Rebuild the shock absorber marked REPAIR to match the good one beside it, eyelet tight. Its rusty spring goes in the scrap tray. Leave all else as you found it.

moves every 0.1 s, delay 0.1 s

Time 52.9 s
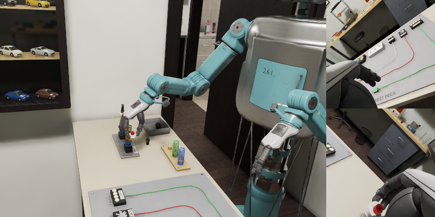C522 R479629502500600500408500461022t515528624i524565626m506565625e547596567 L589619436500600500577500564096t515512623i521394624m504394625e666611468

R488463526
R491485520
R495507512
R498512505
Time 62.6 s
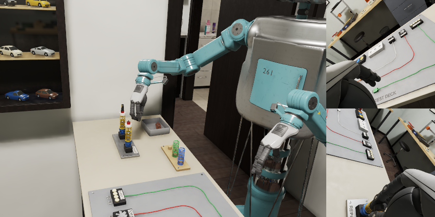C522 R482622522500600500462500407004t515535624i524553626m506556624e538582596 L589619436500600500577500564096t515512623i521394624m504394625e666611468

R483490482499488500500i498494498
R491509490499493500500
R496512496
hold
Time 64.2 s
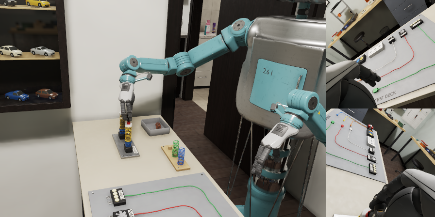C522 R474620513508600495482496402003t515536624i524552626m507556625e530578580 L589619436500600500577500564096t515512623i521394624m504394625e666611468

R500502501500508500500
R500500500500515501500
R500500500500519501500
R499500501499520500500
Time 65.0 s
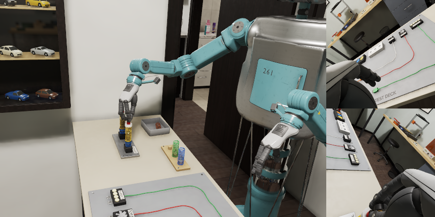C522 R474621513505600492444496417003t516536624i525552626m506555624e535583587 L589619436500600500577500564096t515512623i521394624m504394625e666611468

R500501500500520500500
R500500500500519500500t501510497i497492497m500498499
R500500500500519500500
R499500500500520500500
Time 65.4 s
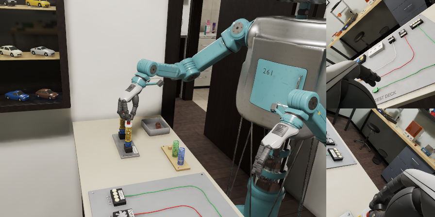C522 R474621513502600490423495436003t516536624i525552626m506555624e539587587 L589619436500600500577500564096t515512623i521394624m504394625e666611468

R499501501501520500500
R499501501501519500500
R500501501500519500500
R500500501500518500500
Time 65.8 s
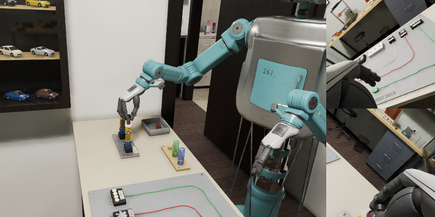C522 R474621513499600491408496461003t515535624i524552626m506555624e541590583 L589619436500600500577500564096t515512623i521394624m504394625e666611468

R499500501500512500500
hold
hold
R499501501501498500500t502507498i498494498m500499500
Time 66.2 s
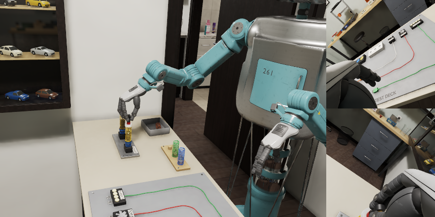C522 R474621513498599490403495478003t515535624i524552626m506555624e543592580 L589619436500600500577500564096t515512623i521394624m504394625e666611468

R499501501501497500500t501502499i499498499
Rt500499500i500501500m500501500
R500500501501498500500t500499500i500501500
R500498500505494499500t500499500i500502500m500503500
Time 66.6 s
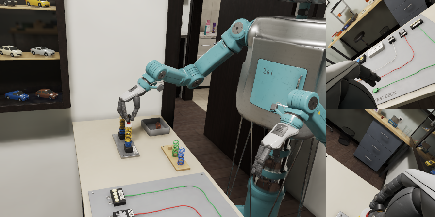C522 R474621513498600491403495476005t516534624i524553626m506555625e542592580 L589619436500600500577500564096t515512623i521394624m504394625e666611468

R500496499509491498500t500498500i500502500m500503500
R500493500508493498500t500495500i501509500m500506500
R501492500503497499500t500491500i500516500m500510501
Rt500494500i499513499
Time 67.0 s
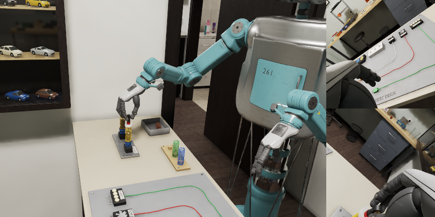C522 R474619514500600500406500467015t515530624i525560626m506561625e539589579 L589619436500600500577500564096t515512623i521394624m504394625e666611468

Ri499505499
Rm500502500
hold
R499500499501500499500
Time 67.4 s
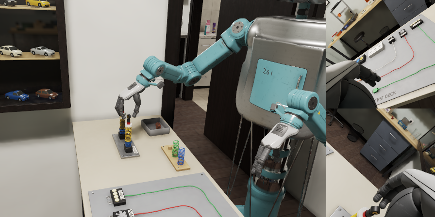C522 R474618514500600500406500467028t515525624i524569625m506568625e539589579 L589619436500600500577500564096t515512623i521394624m504394625e666611468

R493501498503500494500
R487502495505500488500
R490503491506498485500
R496503488505496486500
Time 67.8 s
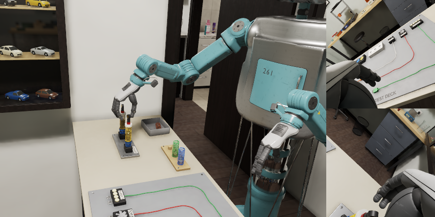C522 R471619513512599505407513467029t515525624i524569625m506568625e535586574 L589619436500600500577500564096t515512623i521394624m504394625e666611468

R497501488503495492500
R494500489501495497500
R491499492500495500500t501504500
R489500498500495501500
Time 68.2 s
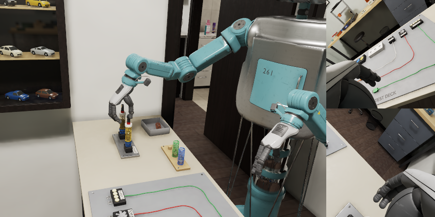C522 R470619508523597510411525461031t515522625i524569625m506568625e531580564 L589619436500600500577500564096t515512623i521394624m504394625e666611468

R490500503500495501500t500505499
R492500507500495500500
R496500510500495500500t498502499
R499500511500495500500
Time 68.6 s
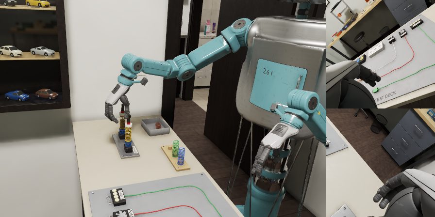C522 R466619510521597512415524454025t517528624i524569625m506568625e529578564 L589619436500600500577500564096t515512623i521394624m504394625e666611468

R506501509500495500500t498499500
R510500507500495500500t498496501
R512501502500495500500
R512501497500495500500t499494501
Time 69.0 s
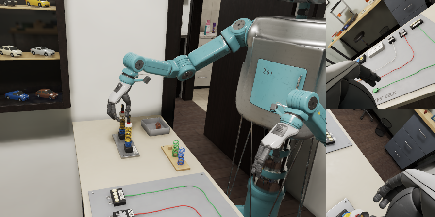C522 R469619513520597513418524448024t514529624i524569625m506568625e530579568 L589619436500600500577500564096t515512623i521394624m504394625e666611468

R510500492500495500500t501495501
R507500489500495499500t502496501
R503500487500495499500t503498500
R498500487500495500500t504500500
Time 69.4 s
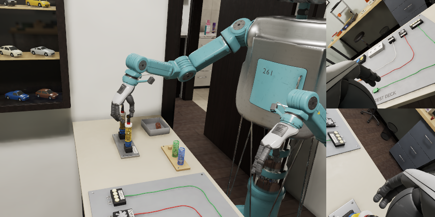C522 R472619510520597515422525442032t512522625i524569625m506568625e531580568 L589619436500600500577500564096t515512623i521394624m504394625e666611468

R493499490500495501500t504503500
R490500495500495500500t503505500
R489500500499495500500t501506499
R490500504500495500500t499505499
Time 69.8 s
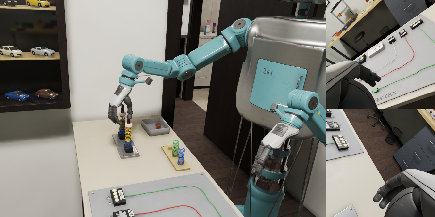C522 R469619506519597516427525436031t518522625i524569625m506568625e529578563 L589619436500600500577500564096t515512623i521394624m504394625e666611468

R494500509500495500500t498504499
R498500511500495500500t497503499
R502500511500495500500t495501500
R507501510500495500500t496498500
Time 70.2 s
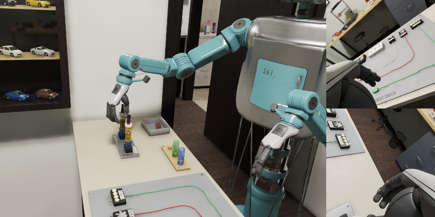C522 R467619510517597517432524431024t517530623i524569625m506568625e528576564 L589619436500600500577500564096t515512623i521394624m504394625e666611468

R511501506500495500500t497496501
R513501501500495500500t499495501
R512501496500495500500t500494501
R510500491500495500500t502495501
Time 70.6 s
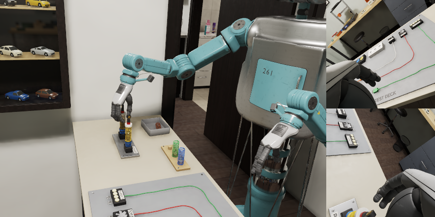C522 R471619512516597518437524426026t512527624i524569625m506568625e529579569 L589619436500600500577500564096t515512623i521394624m504394625e666611468

R506500488500495500500t503497501
R501499487500495500500t504500500
R496500489500495500500t504502500
R492500491500495500500t503504500
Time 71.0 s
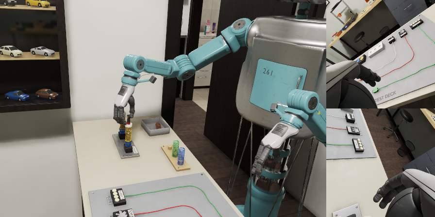C522 R473619507514597520443524422033t514520625i524569625m506568625e530579566 L589619436500600500577500564096t515512623i521394624m504394625e666611468

R490500497500495500500t501506499
R489499501500495500500t499506499
R491500506500495500500t498505499
R494500509500495500500t497503500
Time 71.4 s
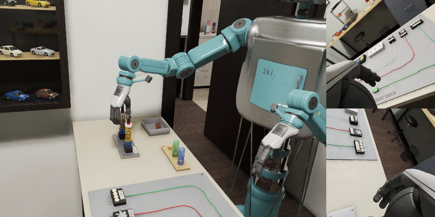C522 R469619506513597521449525418029t519525625i524569625m506568625e528575562 L589619436500600500577500564096t515512623i521394624m504394625e666611468

R498500512500495500500t495502500
R504501512500495500500t496499500
R509501509500495500500t497497500
R512501505500494500500t498495501
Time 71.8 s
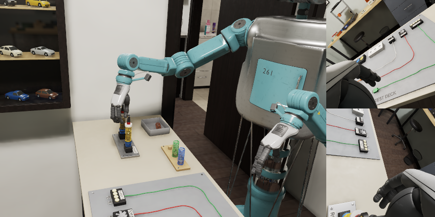C522 R469619510511597522455524414023t514530624i524569625m506568625e527575565 L589619436500600500577500564096t515512623i521394624m504394625e666611468

R513501499500494500500t500494501
R512500494500495500500t502495501
R509500490500495500500t503497500
R505500488500495500500t504499500
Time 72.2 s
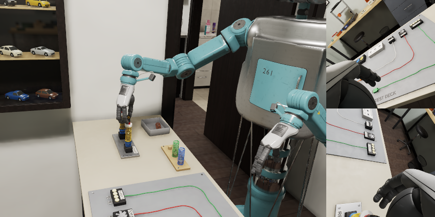C522 R474620509509597523463524410031t512522625i524569625m506568625e529578567 L589619436500600500577500564096t515512623i521394624m504394625e666611468

R499499488500495500500t504502500
R495499489500495500500t504504500
R492500493500495500500t502506499
R489500498500495500500t500506499
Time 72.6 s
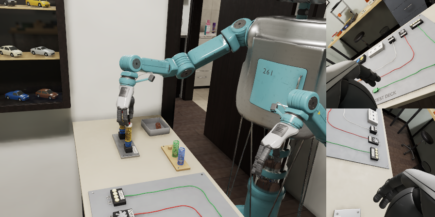C522 R474620505508597523469525408032t518521625i524569625m506568625e528576563 L589619436500600500577500564096t515512623i521394624m504394625e666611468

R490500504500495500500t498505499
R492500508500495500500t497503500
R495500511500495500500t495502500
R501501512500495500500t496498500
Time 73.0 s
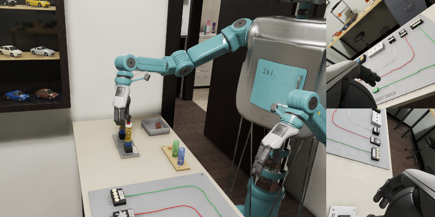C522 R470619506506597524476524406024t518529624i524569625m506568625e526573561 L589619436500600500577500564096t515512623i521394624m504394625e666611468

R506501511500495500500t496496500
R510500508500495500500t498495501
R513501503500495500500t500495501
R513501498500495500500t502495501
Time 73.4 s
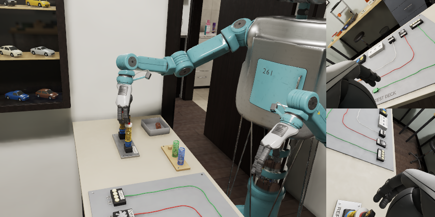C522 R473619510504597524483524404026t511527624i524569625m506568625e527574565 L589619436500600500577500564096t515512623i521394624m504394625e666611468

R511500493500495499500
R509500491500496499500t505499501
R510499494500497500500t506502500
R510499499498499500500t506505500
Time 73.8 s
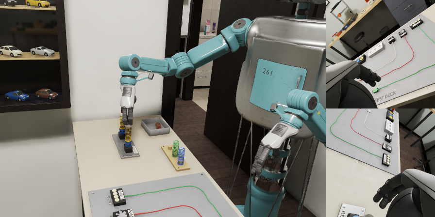C522 R476620508503597525490525404035t512519625i524569625m506568625e528576566 L589619436500600500577500564096t515512623i521394624m504394625e666611468

R504498507493500500500t505508499
R495497514487500501500t501504499
R489497514484500501500t499501500
R487497511485500501500t498500500
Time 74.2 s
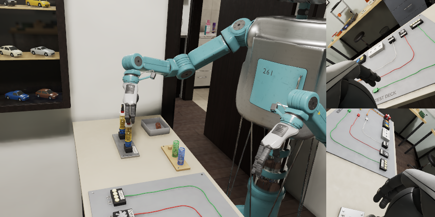C522 R477619511501599512490512401028t517526624i524569625m506568625e530579572 L589619436500600500577500564096t515512623i521394624m504394625e666611468

R494498506490500500500
R501500503
R504501501
hold
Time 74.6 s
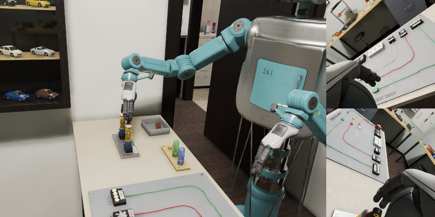C522 R475618513501600500490500400028t516525624i524569625m506568625e532581578 L589619436500600500577500564096t515512623i521394624m504394625e666611468

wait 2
Rt500505500i500496500m500495500
hold
Rt500505500i500496500m500495500
Rt500504500i500496500m500495500
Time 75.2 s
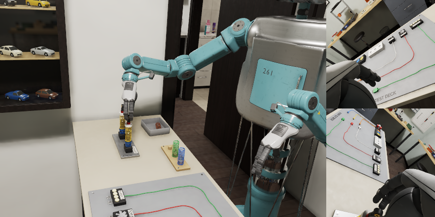C522 R476618513501600500490500400021t516529624i524566625m506564625e532581578 L589619436500600500577500564096t515512623i521394624m504394625e666611468

Rt499504500i500496500m500495500
Rt499504500i500495500m500495500
Rt500504500i500495500m500495500
Rt500504500i500495500m500494500
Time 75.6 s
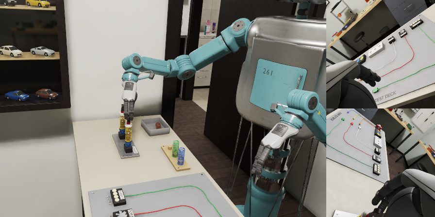C522 R476618513501600500490500400010t515534624i524560625m506558626e532581578 L589619436500600500577500564096t515512623i521394624m504394625e666611468

Rt500505500i500495500m500500499
Rt500499500i500495500
Rt500499500i500495500
Rt501508498i499498499m500495499
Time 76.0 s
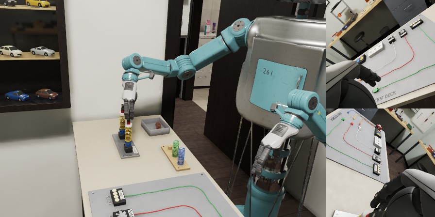C522 R476618513501600500490500400006t515536625i524555626m506558626e532581578 L589619436500600500577500564096t515512623i521394624m504394625e666611468

Rt502519494i498494497m499490497
Rt502522491i498492496m499489495
R499500499500509501500t502523490i498491496m499488494
R499500498500523501500i498494497m500487493
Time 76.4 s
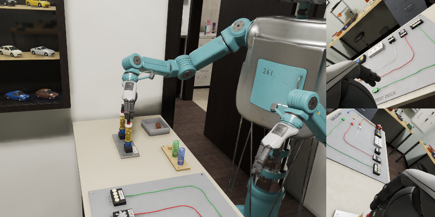C522 R476618513501600500490500400000t516540624i523550624m506556626e532581578 L589619436500600500577500564096t515512623i521394624m504394625e666611468

R499500498500533500500t501523489m499485492
R498500498500537500500t502527487i499494497m499484491
R497500498500538500500t502529485i499493496m499482489
R497501498500538500500i499494497
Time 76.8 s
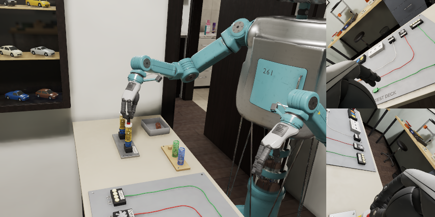C522 R476619513500600500445500417000t516541624i523547622m508557626e538587582 L590619436500600500577500564096t515512623i521394624m504394625e666611468

R497501498500538500500i499497499m497481489
R496500499501538500500i498495498
R496501500501538500500
R495501500501538500500
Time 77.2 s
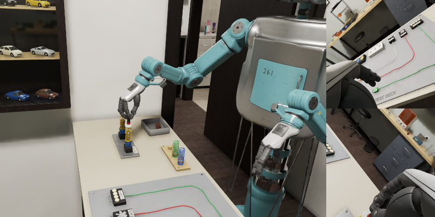C522 R476619512500600500412500452000t514541623i522546622m505557626e541591577 L590619436500600500577500564096t515512623i521394624m504394625e666611468

R495501501501538500500
R495501502501538500500
R496501503501538500500
R496501504501538500500
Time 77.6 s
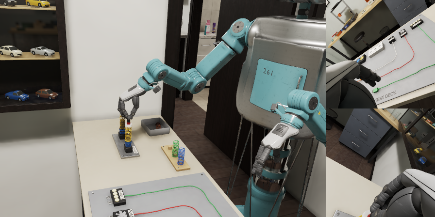C522 R475618511500600500400500504000t512540623i522545622m505557626e543594564 L590619436500600500577500564096t515512623i521394624m504394625e666611468

R496501504501539500500
R496501504501539499500t508530486
R498501505501530499500
R499501505501515500500
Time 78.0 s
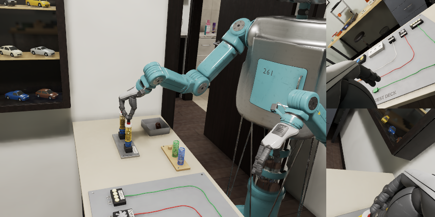C522 R473618511500600500417500556000t510539623i521544621m506558626e543590549 L589619435500600500577500564096t515512623i521394624m504394625e666611468

Rt511530485i499497498
R500501504500502499500
hold
hold
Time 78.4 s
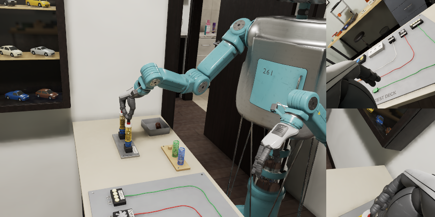C522 R473618511499600499425500566000t510539623i521543620m506558626e543588546 L589619436500600500577500564096t515512623i521394624m504394625e666611468

R500501504501500499500t506516494i500498499m500489494
R499501504501499499500t500500501i501500500m500499500
Rt500499500i500501500m500501500
Rt500500499i500502500m499502500
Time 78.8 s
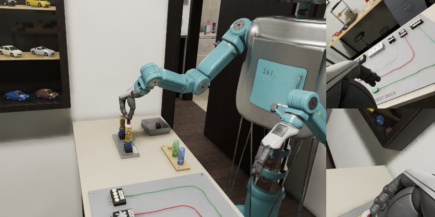C522 R473618512499600500424500565000t510536624i521543620m506558626e543589546 L589619436500600500577500564096t515512623i521394624m504394625e666611468

R500500502500501499500t500500499i500503500m499503500
R500496502500502499500t500500499i500504501m500503500
R500485502t502493500i501515504m500508500
R501473503t505485500i502527505m501512500
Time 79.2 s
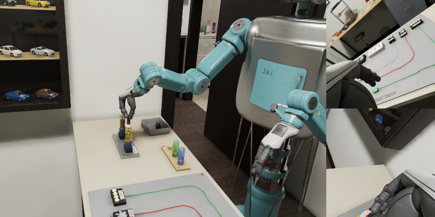C522 R473617512500600500426500567005t510535624i521546621m506562626e543588546 L589619436500600500577500564096t515512623i521394624m504394625e666611468

R505464505t505482500i502527503m501515499
R510461507t503488500m501510499e503498492
R512467510i501507500e516504480
R513476511m500501500e522506476
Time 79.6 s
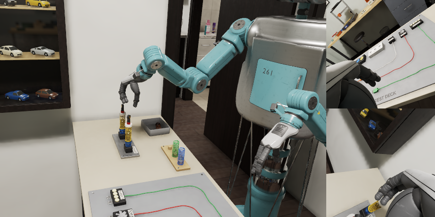C522 R476602515500600499426500567044t515518624i523575625m507577625e541586544 L589619436500600500577500564096t515512623i521394624m504394625e666611468

R509488508e515503485
Re506501494
R500500500501500500500
hold
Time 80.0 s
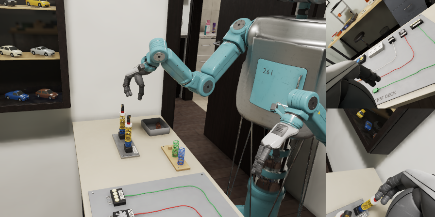C522 R479598517500600499426501567045t515516624i524576625m507577625e547588537 L589619436500600500577500564096t515512623i521394624m504394625e666611468

hold
hold
hold
hold
